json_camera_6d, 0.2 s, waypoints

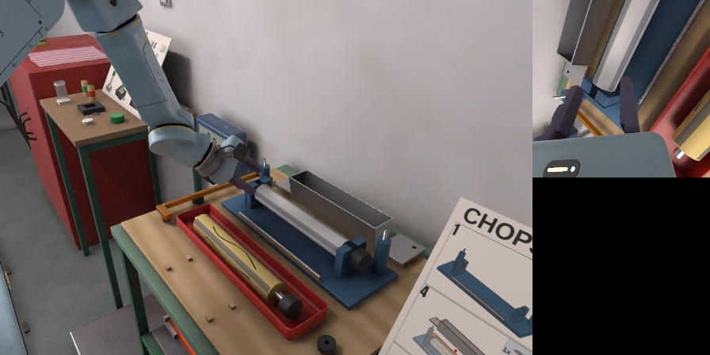R -34 20 843, 75 54 39, -21 75 -63, 50. Base. Camera 533, 1 -87 -49
{"arm": {"position": [-0.034, 0.020, 0.843], "rotation": [0.632, -0.393, -0.668, -0.206, 0.745, -0.634], "gripper": 0.050}, "base": [0.000, 0.000, 0.000]}

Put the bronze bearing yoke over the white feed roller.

{"arm": {"position": [-0.069, -0.009, 0.874], "rotation": [0.690, -0.601, -0.402, 0.136, 0.654, -0.744], "gripper": 0.050}, "base": [0.000, 0.000, 0.000]}
